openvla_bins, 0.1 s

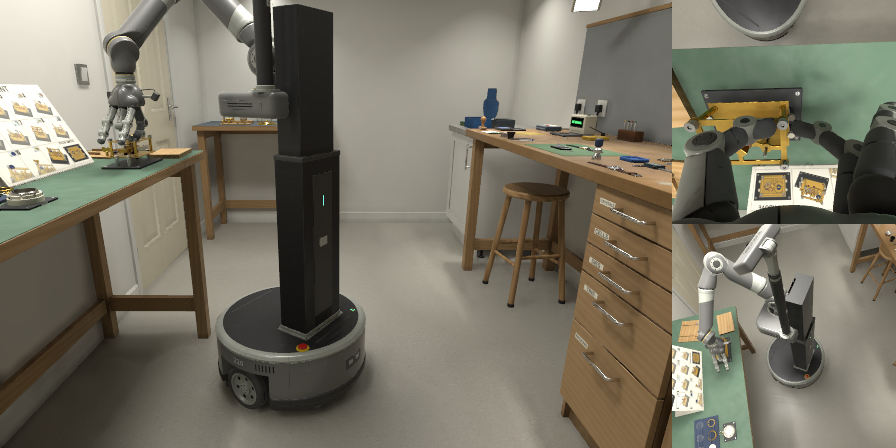R -664 -276 1426, 0 95 30, -9 30 -95, 18, tips 0 -22 158, 30 122 160, 0 19 160, -30 125 157. Base. Camera 1130, 0 -96 -30

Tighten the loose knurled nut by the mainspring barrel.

128 128 128 128 128 128 13 128 128 128 128 128 128 128 128 128 128 128 128 128 128 128
